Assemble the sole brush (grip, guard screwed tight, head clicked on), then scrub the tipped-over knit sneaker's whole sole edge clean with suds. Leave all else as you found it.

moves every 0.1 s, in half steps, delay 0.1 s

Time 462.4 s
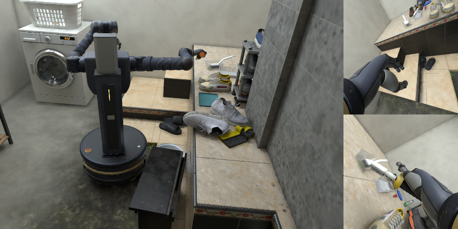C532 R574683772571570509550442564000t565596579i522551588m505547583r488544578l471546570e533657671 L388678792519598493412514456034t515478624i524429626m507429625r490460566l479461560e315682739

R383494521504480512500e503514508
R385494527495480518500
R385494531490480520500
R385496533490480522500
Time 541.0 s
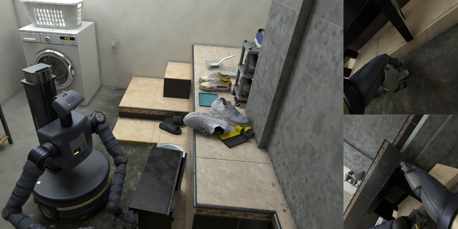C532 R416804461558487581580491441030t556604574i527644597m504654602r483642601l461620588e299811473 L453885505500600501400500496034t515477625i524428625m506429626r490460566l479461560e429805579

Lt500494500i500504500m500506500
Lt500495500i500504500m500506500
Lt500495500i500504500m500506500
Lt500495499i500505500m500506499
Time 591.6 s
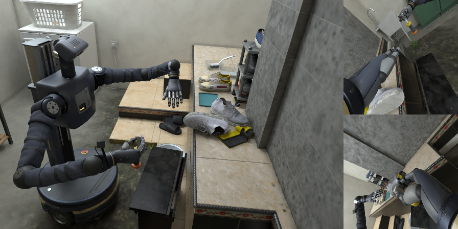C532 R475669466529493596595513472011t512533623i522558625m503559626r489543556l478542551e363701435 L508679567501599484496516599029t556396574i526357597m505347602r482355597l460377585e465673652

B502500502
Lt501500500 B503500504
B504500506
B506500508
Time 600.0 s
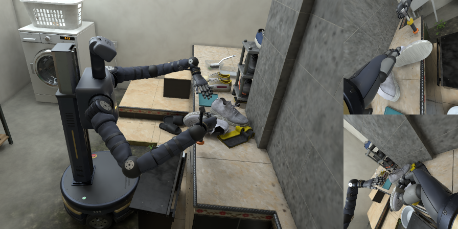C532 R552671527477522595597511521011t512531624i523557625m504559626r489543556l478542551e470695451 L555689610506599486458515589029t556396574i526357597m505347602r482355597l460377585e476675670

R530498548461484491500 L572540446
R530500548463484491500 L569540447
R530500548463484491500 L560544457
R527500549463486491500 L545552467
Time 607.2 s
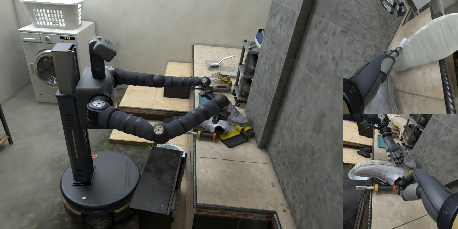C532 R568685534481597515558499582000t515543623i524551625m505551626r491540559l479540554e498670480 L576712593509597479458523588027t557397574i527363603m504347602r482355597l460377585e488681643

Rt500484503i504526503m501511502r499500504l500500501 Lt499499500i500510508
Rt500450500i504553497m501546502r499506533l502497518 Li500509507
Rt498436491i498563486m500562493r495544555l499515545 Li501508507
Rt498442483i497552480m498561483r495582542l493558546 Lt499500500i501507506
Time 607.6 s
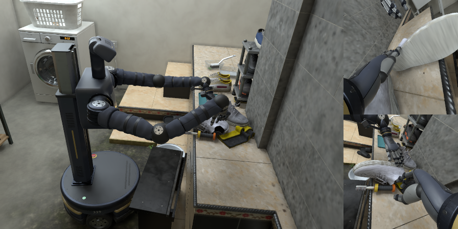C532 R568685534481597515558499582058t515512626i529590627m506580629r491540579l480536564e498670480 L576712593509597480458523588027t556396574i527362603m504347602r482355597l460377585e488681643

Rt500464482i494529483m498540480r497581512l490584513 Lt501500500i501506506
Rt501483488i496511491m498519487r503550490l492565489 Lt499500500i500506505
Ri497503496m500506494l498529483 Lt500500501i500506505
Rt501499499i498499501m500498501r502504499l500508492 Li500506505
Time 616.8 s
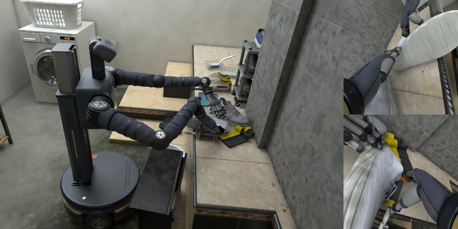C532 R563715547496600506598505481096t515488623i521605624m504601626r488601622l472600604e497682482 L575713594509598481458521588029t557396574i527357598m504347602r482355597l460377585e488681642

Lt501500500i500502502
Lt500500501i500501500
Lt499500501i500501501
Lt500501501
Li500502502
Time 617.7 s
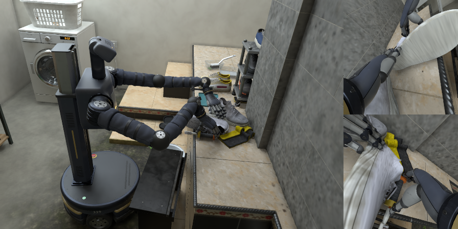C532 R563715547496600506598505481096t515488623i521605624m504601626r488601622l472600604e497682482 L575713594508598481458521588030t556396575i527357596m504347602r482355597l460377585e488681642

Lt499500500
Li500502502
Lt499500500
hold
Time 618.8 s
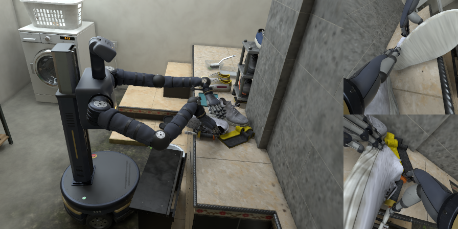C532 R563715547496600506598505481096t515488623i521605624m504602626r488601622l472600604e497682482 L575713594508598481458521588029t555396574i527356597m504347602r482355597l460377585e488681642

Lt501500500
Lt499499500
Lt499500500i500502503
Lt500501500
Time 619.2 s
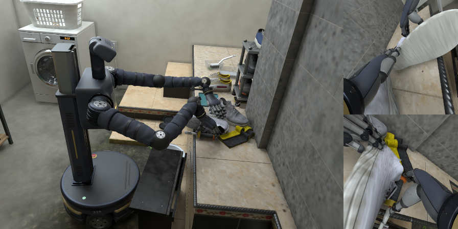C532 R563715547496600506598505481096t515489623i521605624m504602626r488601622l472600604e497682482 L575713594508598481458521588029t555396574i527356597m504347602r482355597l460377585e488681642

Lt499500500
Lt501500500
Lt498499500i500503503
hold
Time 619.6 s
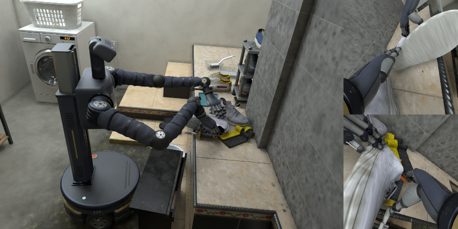C532 R563715547496600506598505481096t515489623i521605624m504602626r488601622l472600604e497682482 L575713594509598481458521588029t555396574i527356597m504347602r482355597l460377585e488681642

Lt501500500
R502506499501500502500 Lt501500500i501502501
hold
Rm500491500
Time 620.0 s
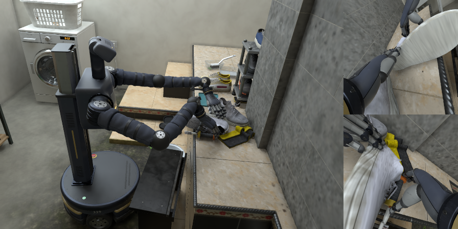C532 R563715547496600506598505482096t515489623i521605624m504602626r488601622l472600604e497682482 L575713594509598481458521588029t556396574i527357597m504347602r482355597l460377585e488681642

R500506500 Lt502501500i500501502
Li500501501
Lt501500500i500502502
Rt502539503 Lt499500500
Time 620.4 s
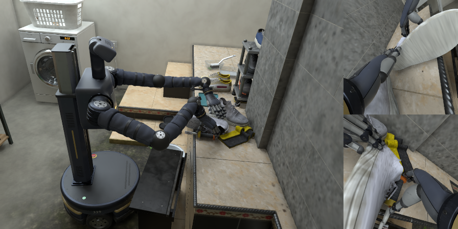C532 R563715547496600507598505482096t515489623i521605624m504602626r488601622l472600604e497682482 L575713594508598481458520588030t557396574i527357596m504347602r482355597l460377585e488681642

Rt501539503 Li500503504
Lt498500500
Rt501538503m501490501 Lt500500501
Ri499479505 Lt499500500i500502502
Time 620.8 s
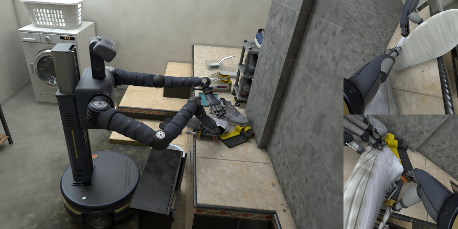C532 R563715547496600507598505482096t515490624i521606624m504603626r488601622l472600604e497682482 L575713594508598481458521588029t556396574i527357597m504347602r482355597l460377585e488681642

Li500501502
hold
Rt500537503
Lt502500500i500504504
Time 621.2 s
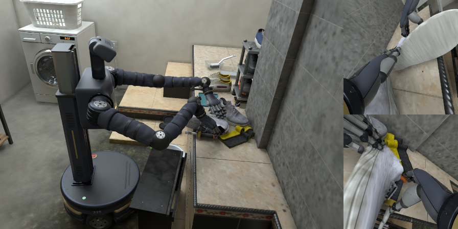C532 R563715547496600507598505482096t515490624i521606624m504603626r488601622l472600604e497682482 L575713594509598481458521588030t555396574i527356597m504347602r482355597l460377585e488681642

Li500505505
Lt499500500i500504504
Lt499500500i500501500
hold
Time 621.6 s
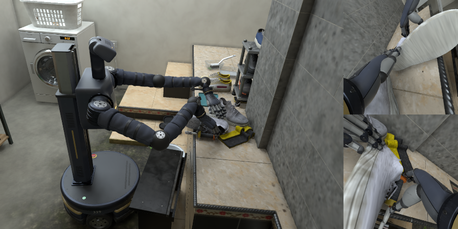C532 R563715547496600507598505482096t515490624i521606624m504603626r488601622l472600604e497682482 L575713594509598481458521588029t556396574i527357598m504347602r482355597l460377585e488681642

hold
Lt499499500
Ri500478505 Li501501501
hold
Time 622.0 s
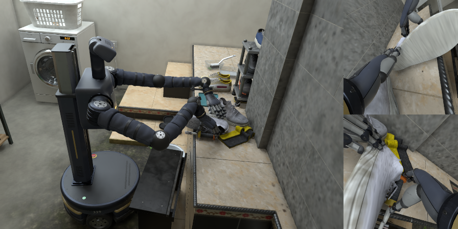C532 R563715547496600507598505482096t515490624i521606624m504603626r488601622l472600604e497682482 L575713594508598481458520588029t556396574i527357596m504347602r482355597l460377585e488681642

Lt500500501
Rt501534504i499479505m500491501 Lt501501501i500501501
Rt501527504i498483504m500492500
Rt500521504i498486504m500494501 Lt499500500
Rt501515503i499490503m500497500 Lt501500500
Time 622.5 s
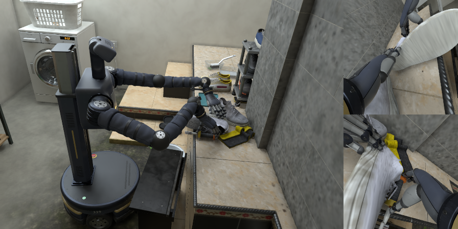C532 R564715547496600507598505481096t515489623i521606624m504603626r488601622l472600604e497682482 L575713594508598481458520588029t556396575i527357596m504347602r482355597l460377585e488681642

Rt501509502i500493502m500499500 Lt499500500i500500502
Rt501506502i500496502m501500500
Rt500507502 Li500502503
hold
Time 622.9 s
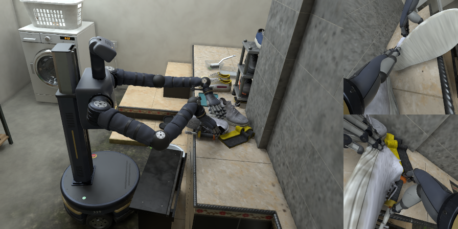C532 R564715547496600507598505481096t515487623i521606624m504603626r488601622l472600604e497682482 L575713594508598481458520589030t555396574i527355596m504347602r482355597l460377585e488681642

R500504500499500502500m500499500 Lt501500500
R500504500 Lt499499500
Lt500499500i501501501
hold
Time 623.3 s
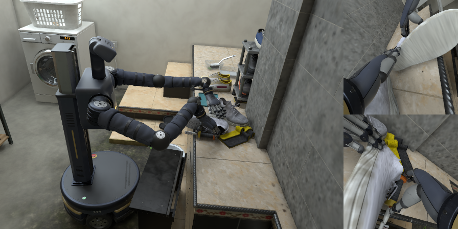C532 R563715547496600506598505481096t515488623i521605624m504604626r488601622l472600604e497682482 L575713594508598481458521588029t555396575i527356597m504347602r482355597l460377585e488681642

Rm500498500 Lt502500500
hold
Lt499500500
Rt500508503i500495502 Lt495498500
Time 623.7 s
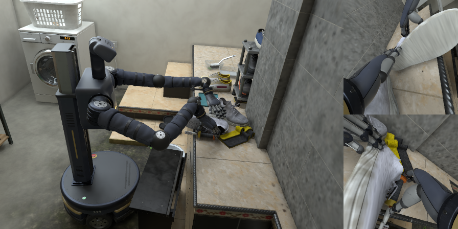C532 R563715547496600506598505481096t515488623i521605624m504604626r488601622l472600604e497682482 L575713594508598481458520588030t557397574i527356596m504347602r482355597l460377585e488681642

Rt500510503m500497501 Lt493497500i500502502
Ri500493502 Lt499500500
Rt501508502i499494502m500499500 Lt499500500
Rt501507502 Lt502501500
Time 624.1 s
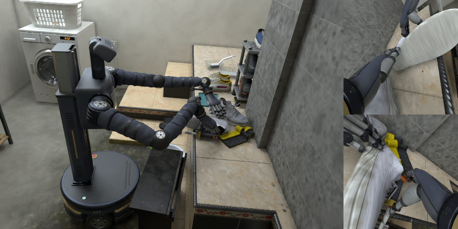C532 R563715547496600506598505481096t515488623i521606624m504603626r488601622l472600604e497682482 L575713594508598481458520588028t553395574i527356597m504347602r482355597l460377585e488681642

Ri500496501 Lt503501500i500502502
Ri500494502
Rt500507502 Lt503501500
hold
Rm499500500
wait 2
Li500502503
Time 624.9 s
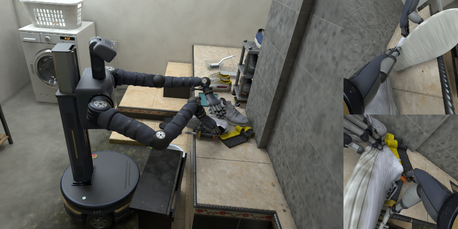C532 R564715547496600506598505481096t515487623i521606624m504603626r488601622l472600604e497682482 L575713594508598481458520588029t556396574i527357597m504347602r482355597l460377585e488681642

Rm501500500
hold
Lt499500500i500501502
Li500502502
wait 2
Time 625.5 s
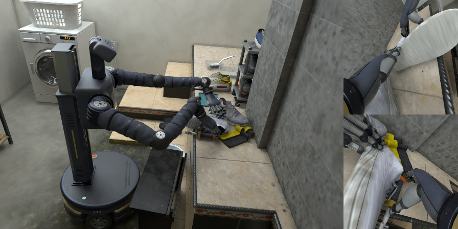C532 R564715547496600506598505481096t515487623i521606624m504603626r488601622l472600604e497682482 L575713594508598481458521588030t556396574i527356597m504347602r482355597l460377585e488681642

Lt499500500
hold
Rt500508502
Lt501500500
Lt499499501i500502502
hold
Lt499500500
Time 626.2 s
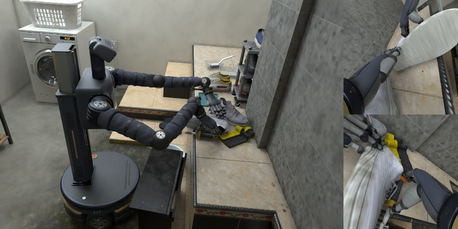C532 R564715547496600506598505481096t515488623i521606624m504603626r488601622l472600604e497682482 L575713594508598481458521588029t556396574i527357597m504347602r482355597l460377585e488681642

Lt501500500
hold
hold
hold
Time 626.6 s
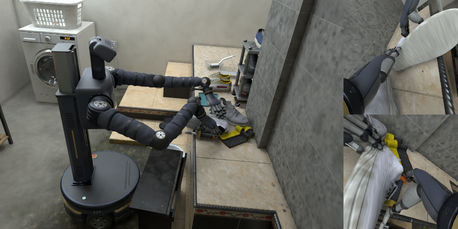C532 R564715547496600506598505481096t515488623i521606624m504603626r488601622l472600604e497682482 L575713594508598481458521588029t556396574i527357597m504347602r482355597l460377585e488681642

hold
Li501501501
hold
R499504496e499492496 Lt499500500
R497502489 Lt500501500
R497500480 Lt499500500
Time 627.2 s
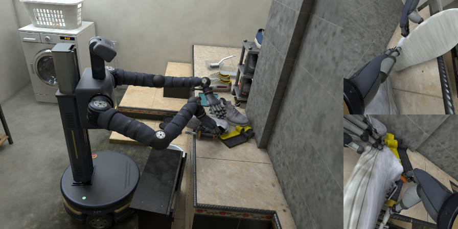C532 R564715547496600506598505482096t515488623i521606624m504603626r488601622l472600604e497681481 L575713594508598481458520588029t556396574i527356596m504347602r482355597l460377585e488681642

R498498472 Li500501502
R497496466504504499500
R497496460511508497500
R499496452523514494500t500510503i500494502m500497500r500497500l500497501 Li500503503
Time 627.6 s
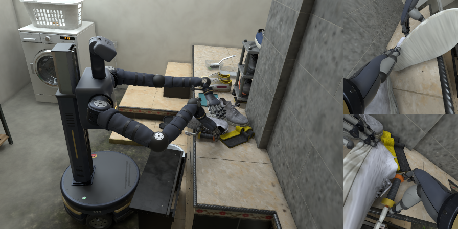C532 R563714541497600508598505480096t515489623i521604625m504603626r488601622l472600604e495681477 L575713594508598481458520588030t555396574i527356596m504347602r482355597l460377585e488681642

R499496446529518492500t500511503 Li500504504
R496498443532520488500t500512503i500493502m500497500r500497500 Lt501500500i500503503
R495500445532522488500t501509502i500497501r500499500l500501500 Li500502502
R495500446530522490500t500507501i500498500m500498500l500501500 Lt499499500
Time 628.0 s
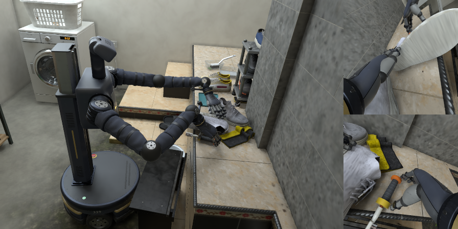C532 R563713531505596527595504469086t515498626i521598627m504601626r488598622l472597605e486685464 L575713594508598481458521588029t555396574i527357597m504347602r482355597l460377585e488681642

R494500448526524489500t500496498i500502498m500497499l500506497 Lt500499500
R494502457518530488500i500501499m500498500l500503499
R493502467511536491500t500504500i500498500m500497500l500499501e477504479 Lt502501500i500502502
R492502471507538491500t501523500i500487501m500492500e487500488
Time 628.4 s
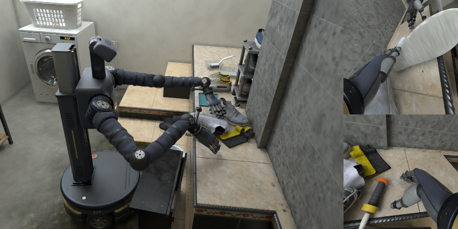C532 R562713520520588543588504452084t515499625i521598626m505598625r488598622l472602603e477688454 L575713594508598481458521588029t555396574i527357597m504347602r482355597l460377585e488681642

R490502470505538491500t500497500i500500499m499500500 Lt501500500
R490502470505538491500t500489498
R492502471507540491500i500508499
R491504473506540493500 Lt499500500
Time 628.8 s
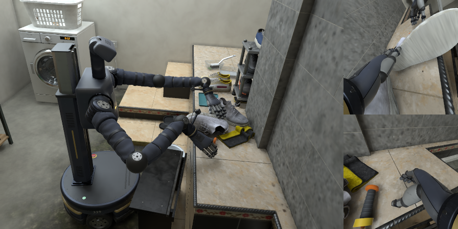C532 R561713513538584538570501429078t515502626i521595625m504596625r488598622l472599605e474689452 L575713594508598481458520588029t556396574i527357597m504347602r482355597l460377585e488681642

R491504473504538493500 Lt497499500
R491502473505538491500 Lt496499500
R489504472505538491500 Lt499500500
R491504473505538491500 Lt502501500
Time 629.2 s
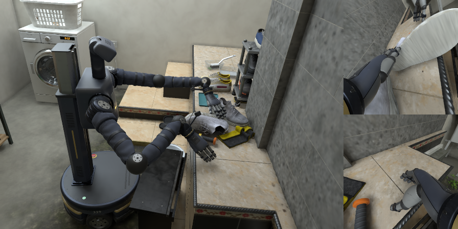C532 R560714507553580529546501411086t515496624i521598625m504597625r488598622l472599605e474692453 L575713594508598481458520588029t554395574i527357597m504347602r482355597l460377585e488681642

R491504473505538491500e509506511 Lt501501500
R493504475507538491500
R494506477506536493500
R496512486503522497500 Lt502500500
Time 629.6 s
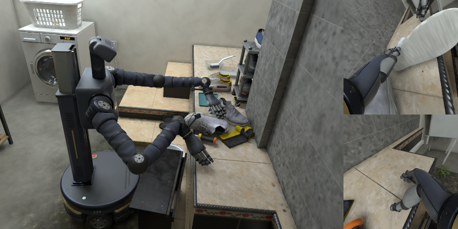C532 R558714500565575515519503402086t515496624i521598625m504597625r488598622l472599605e475694455 L575713594508598481458521588029t555396574i527357597m504347602r482355597l460377585e488681642

R498514493 Lt501500500
R501510498
R500506500
hold
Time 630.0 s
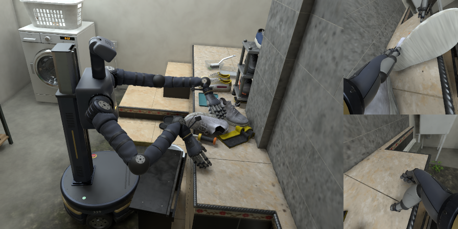C532 R558716498567573509510504401086t515496624i521598625m504597625r488598622l472599605e476696456 L575713594508598481458520588029t556396574i527357597m504347602r482355597l460377585e488681642

Lt500500501
hold
Rr498500500
hold
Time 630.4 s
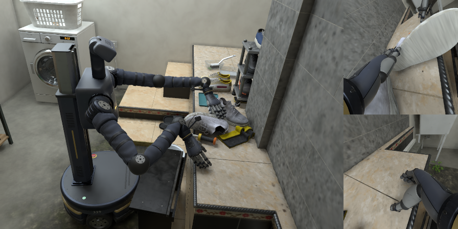C532 R558717498567573509510504401086t515496624i521598625m504597625r489598622l472599605e476696456 L575713594508598481458520588029t556396575i527357597m504347602r482355597l460377585e488681642

Lt501500500
Rt500506500i500495500m500495500r499495500l500498501 Lt502500500
R500496500t500513500i500488500m500488500r499488500l500492503 Lt502501499i500502503
R500488500t500513500i500488500m500488500r499488500l500491503 Lt503501499
R502474501t500513500i500489500m500488500r500488500l500492503 Lt501500500
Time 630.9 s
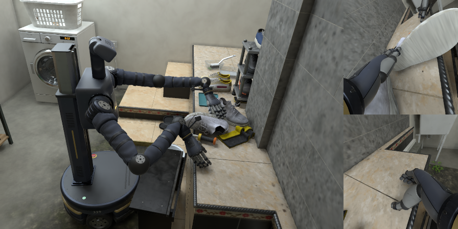C532 R558716498567574509510504401069t515505624i521589626m504589625r487590622l472593608e476696456 L575713594508598481458520588030t556397574i527356597m504347602r482355597l460377585e488681642

R501464502t500512500i500488500m500488500r500488500l500488501 Lt499499500i500501502
R502460507t500511500i500488500m500488500r500488500l501486500
R502460513t500510500i500488500m500488500r500488500 Li499502503
R505464520507502506500t500509500i500487500m500488500r500488500l500490500 Li499503504
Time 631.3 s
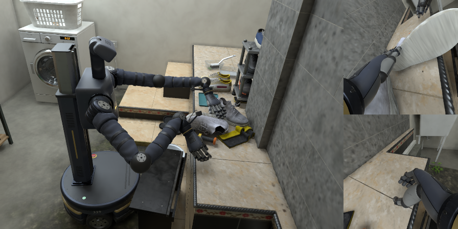C532 R558708499567573510510504401041t515519624i521574626m504574625r487575622l473577609e478694457 L575713594508598481458521588030t557396574i527356597m504347602r482355597l460377585e488681642

R507472527515504515500t500509500i500489500m500492500r500489500l500488500e530486527 Lt499500500i500504505
R511480534519506520500t500509500i500494500m500494500r500495500l500490500e537484538 Lt500501500i500505505
R511486541521508521500t500503499i500497499m500498499r500496500e536484540 Lt499500500i501501501
R511492543521508521500t501513496i500491497m501494498e534470533 Li500504504
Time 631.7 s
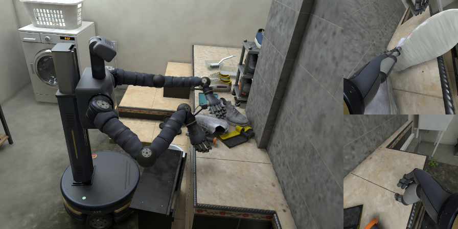C532 R559703506559579516505516401019t515529624i521563626m504564626r487564622l473565609e484691463 L575713594509598481458521588029t557397574i526358599m504347602r482355597l460377585e488681642

R511494543521506521500t500501500i500498500m500499500e532462528 Li501500499
R511496543521506521500t501511497i500494498m500497499e528462527 Li501499499
R510496545519506520500t499496502i500504501m500501501e526470532 Li501499498
R512496545520506518500t500504499i500499500m500498500e524476534 Li501499498
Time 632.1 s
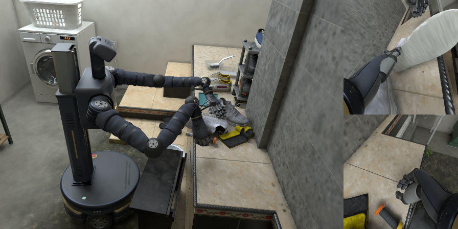C532 R561702516547584526496531405006t516537622i521557624m504560624r487562622l473565609e491684470 L575713594509598481458521588029t556397574i526357598m504347602r482355597l460377585e488681642

R510496545522506519500t501510497i500495499m500496499e522480533 Lt499499500i501500499
R511496543521506521500t500496501i500503501m500501500e519484535 Li501500499
R511496543519506520500e520484539 Li501500498
R511496543520506518500t499490503e518486538 Li501500498
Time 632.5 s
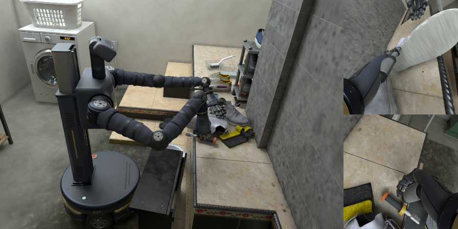C532 R563701526536586537486544411005t516539622i521558624m504559624r487562622l473565609e496679478 L575713594509598481458521588029t556396574i527357598m504347602r482355597l460377585e488681642

R511498543520506518500e518482538 Lt500500501i501500498
R511500543521506521500e516480538 Li501500497
R509500542520506518500e513478533 Lt501500500i501499496
R507508533515504515500e508482523 Li501500497
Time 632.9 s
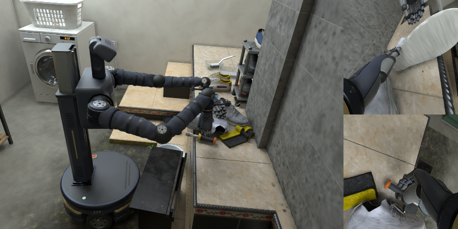C532 R564701536525584548474554420015t515532624i521562625m504562625r487562622l473565609e500675487 L575713594508598481458521588030t556396575i527356596m504347602r482355597l460377585e488681642

R507514521510502509500e505484512 Lt501500500i500499496
R504516509507502504500e502492501 Li499501502
R501512502e501496496 Li499501503
R500506500500500500500 Lt498500500
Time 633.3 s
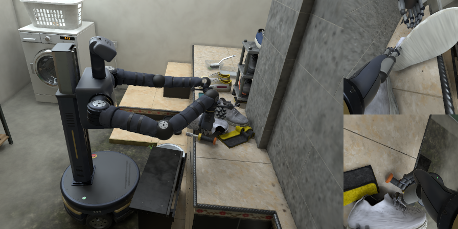C532 R565704540521582554469558424015t515532624i521562625m504562625r487562622l473565609e501672490 L575714594508598482458520589030t557396574i527356594m504347602r482355597l460377585e488681642

Li500502504
R498500499 Lt499500500i500501502
Li500501502
hold
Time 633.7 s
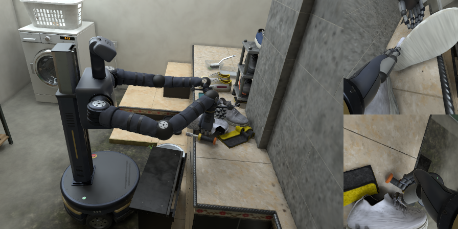C532 R565704540521582553470558424015t515532624i521562625m504562625r487562622l473565609e501672490 L575713594508598482458520589030t555396574i527356596m504347602r482355597l460377585e488681642

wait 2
R501506502
R502514507
R505522512
R504526514
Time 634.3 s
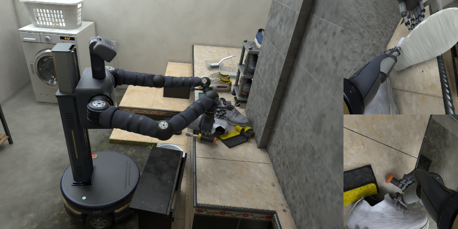C532 R565705541521582554470558424015t515532624i521562625m504562625r487562622l473565609e501673490 L575713594508598481458520589030t555396574i527356596m504347602r482355597l460377585e488681642

R503524511
R503518505
R499512498 Li500502502
R496508491
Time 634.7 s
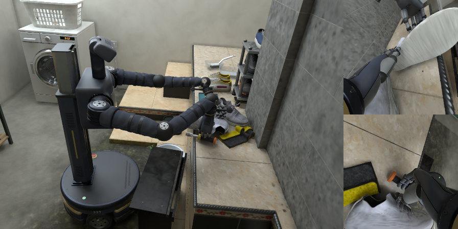C532 R566710543521582554470558424015t515532624i521562625m504562625r487562622l473565609e501675492 L575713594508598481458520588030t555396574i527356596m504347602r482355597l460377585e488681642

R494504486m500502501
R492502483
R493502481m500504502
R493502479
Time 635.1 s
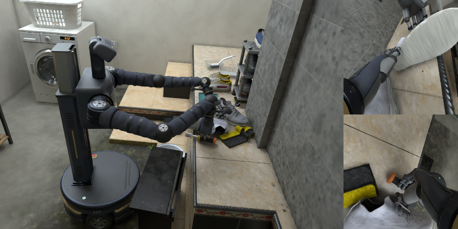C532 R565711540521582553470558424014t515532624i521561625m504560624r487562622l473565609e500676489 L575713594508598481458520588029t555396574i527356597m504347602r482355597l460377585e488681642

R492502479m500504502
R492502479
R493504481i500502500
R493504481m499504501
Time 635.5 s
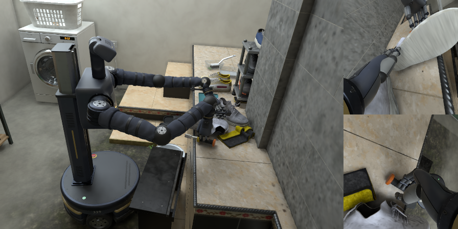C532 R563711536521582553470558424014t515532624i521561625m504561625r487562622l473565609e499677485 L575713594508598481458520588029t555396574i527356597m504347602r482355597l460377585e488681642

R493506479 Li500502502
R493504481
R495500488i501503501
R497492495
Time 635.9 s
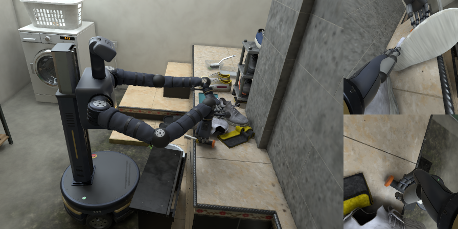C532 R562711532521582553470558424015t515532624i521561625m504562625r487562622l473565609e497677481 L575713594508598481458520588029t555396574i527357597m504347602r482355597l460377585e488681642

R499478498i500502501e500476494 Li500502502
R500466500i500500501m501499500e502460494 Li500502503
R500468500i500499500m501498499e501466496
R500478500m500497499e501476498
